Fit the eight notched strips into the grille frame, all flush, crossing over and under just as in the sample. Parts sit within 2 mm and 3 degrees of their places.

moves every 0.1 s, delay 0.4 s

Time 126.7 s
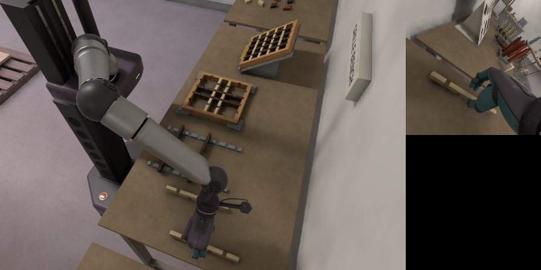C553 R502713307500600500464500407024t515527625i523566625m506566626r490540566l478539559e440614364

Rt500506500i500494500m500494500
Rt500506500i500494500m500494500
Rt500505498i500498499m500498499
Rt501512496i499496498m499496497r500500498l501501499
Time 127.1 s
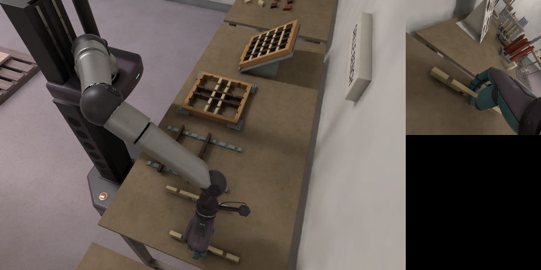C553 R501717307500600500464500407012t515533625i523559626m507560626r490540566l478539559e441616364

Rt502519493i498493497m499494496r500500497l501501497
Rt502519493i498492497m499492496
Ri498490497m500491496r500500497l501500497
Rr500500497l500500498
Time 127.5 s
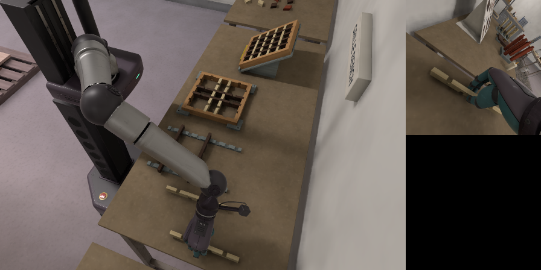C553 R501717307500600500464500407008t515534625i524557626m507557626r490540566l479539559e441616364

Ri499490496l500500498
Rm499491496r500500497l500500498
R499499500
Rr500501497l500501498
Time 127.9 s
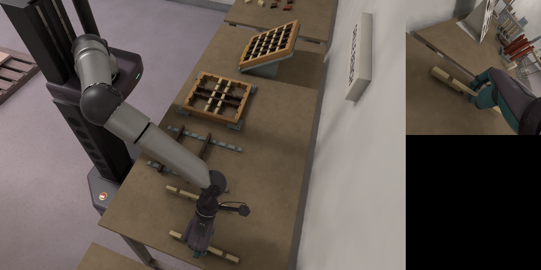C553 R501717307500600500464500407007t515535624i523557626m507557625r490540562l479540555e441616364

hold
R499499500
Ri498491497r499501498l500501499
hold
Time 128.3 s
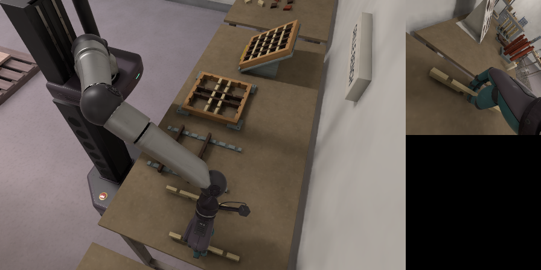C553 R501717307500600500464500407007t515535624i524557625m507557625r490540559l479540553e441616364

hold
Rl501499501
hold
hold
Rl501499501
hold
Rl501499501
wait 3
R499487501
R500475503
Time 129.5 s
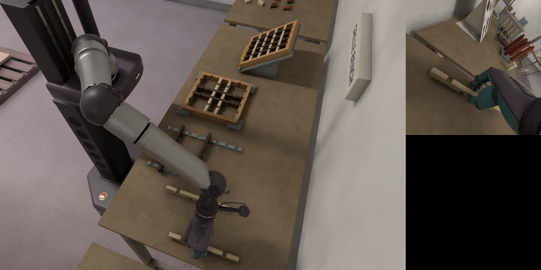C553 R501717307500600500464500407007t515535624i524557626m507557625r490542557l479539553e441616363

R502466515499496500500
R506466531499491500500
R510473551499485499500
R514481566500481499500e493466512
R515489576500479499500e496470513
R515492579500478499500e501475513
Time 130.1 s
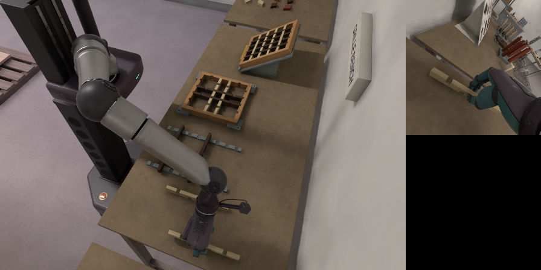C553 R502709309500600500466500406007t515535624i524557626m507557625r490542556l479539553e439608365

R516494580500478499500e505478514
R515495579500478499500e508481514
R516497579500478499500e511485514
R515497579500478499500e514488514
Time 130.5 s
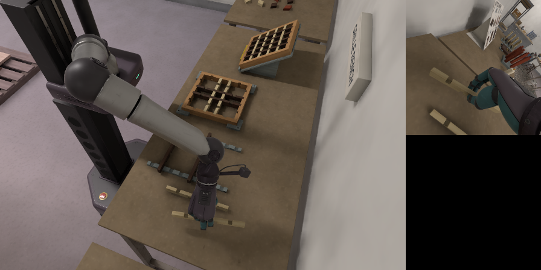C553 R507703331501600499487499401007t515535624i524557626m507557625r490542556l479539553e437597369

R515498579500477499500e516492514
R516498579500477499500e519494515
R515499578500477499500e521497515
R516499579501478499500e524499516
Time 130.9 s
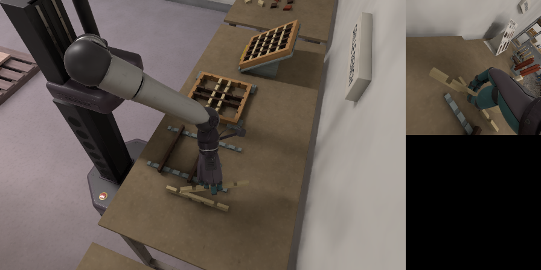C553 R513701358503600499514499401007t515535624i524557626m507557625r490542556l479539553e440591374

R515499578501478499500e526502516
R515499578501478498500e528504517
R515500578500477498500e530506519
R515501578500477499500e532508521
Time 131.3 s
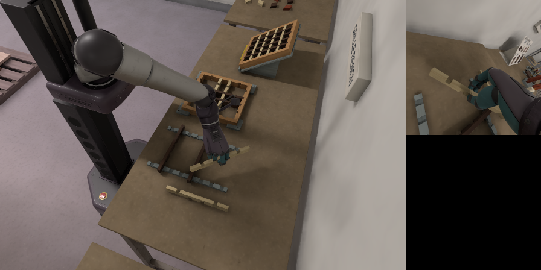C553 R519701385504600499540498408007t515535624i524557626m507557625r490542556l479539553e448589380

R516501579501477499500e532509523
R516501578501478499500e533512524
R515502578501478498500e532513526
R515503577501478499500e532515528
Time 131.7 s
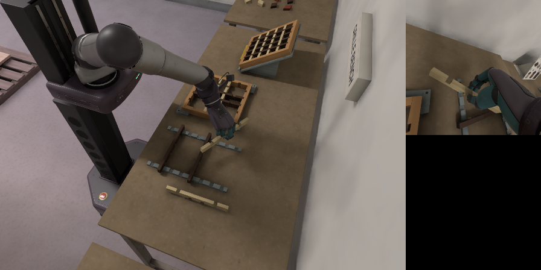C553 R525701412506600501563497422007t515535624i524557626m507557625r490542556l479539553e458591386

R513504570501480499500e529514527
R512504561501482499500e525514525
R509506549501486499500e521514521
R507506537501489499500
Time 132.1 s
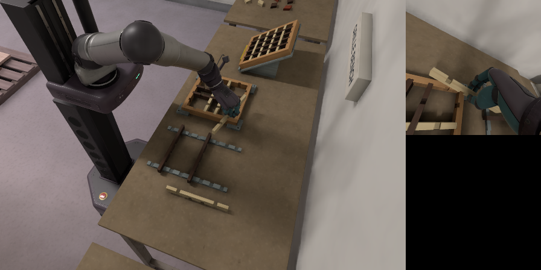C553 R531702439506600503581497441007t515535624i524557626m507557625r490542556l479539553e469595395

R503505522
hold
R499500502
hold
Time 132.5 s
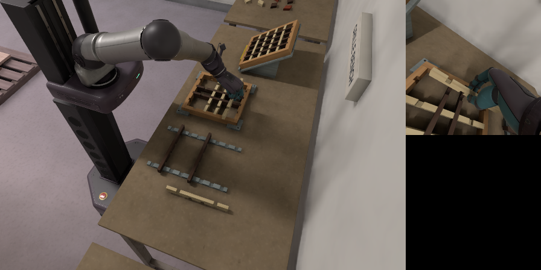C553 R536704460506600505591497459007t515535624i524557626m507557625r490542556l479539553e477600403

hold
hold
R499499499
R499499498
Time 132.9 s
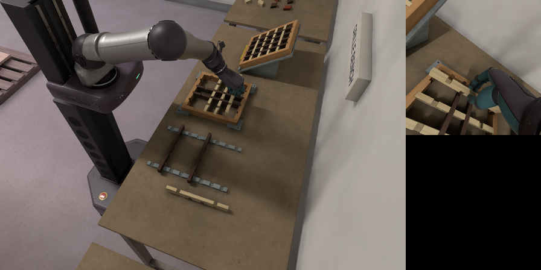C553 R537705464506600506593496463007t515535624i524557626m507557625r490542556l479539553e479601404

R499499498500499500500
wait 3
R497500500499502498500
R495502501498504496500
R495503501
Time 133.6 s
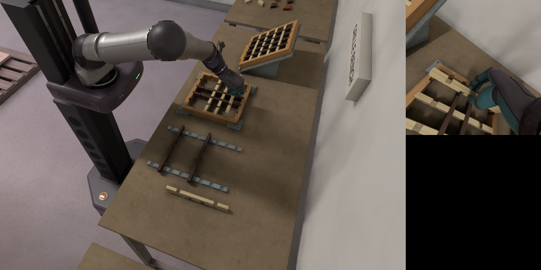C553 R537705463506600506593497463007t515535624i524557626m507557625r490542556l479539553e478601404

R497504500
R499506499
R499508500
R499511500
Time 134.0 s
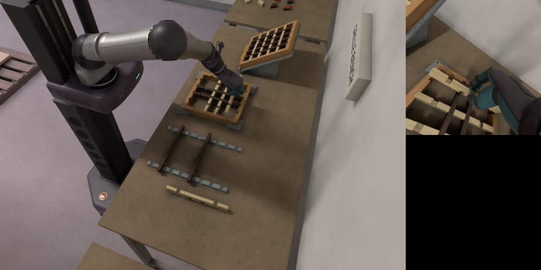C553 R536706464509600504592493461007t515535624i524557626m507557625r490542556l479539553e480601405

R498513500
R498510497
R498505496
R498502497499500500500
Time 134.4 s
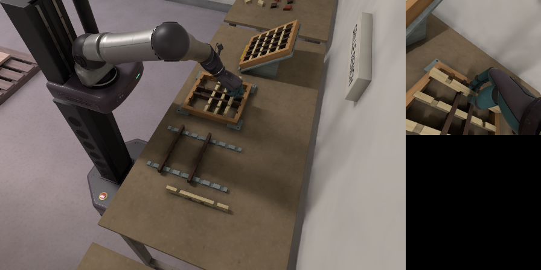C553 R536708464509599504592493460007t515535624i524557626m507557625r490542556l479539553e481603406

R498503498497500501500
R499505499495500502500
R499506499494500502500
R499507500495500502500
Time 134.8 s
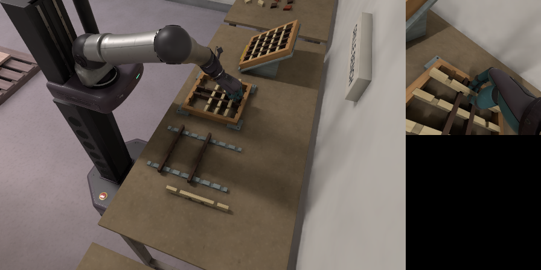C553 R536711463509599503592493461007t515535624i524557626m507557626r490542556l479539553e482605406

R499507500
R499507500
R499505500
hold
